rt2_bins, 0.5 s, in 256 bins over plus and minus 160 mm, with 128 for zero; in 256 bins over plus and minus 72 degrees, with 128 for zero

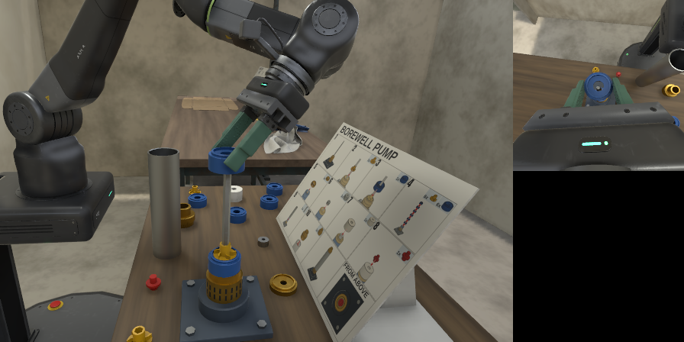R 451 -393 994, -63 -15 -76, -23 97 0, 51. Base. Camera 406 -839 1129, 18 92 -33, 98 -17 6

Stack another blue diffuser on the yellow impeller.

0 128 128 56 128 128 128 160 128 128 128
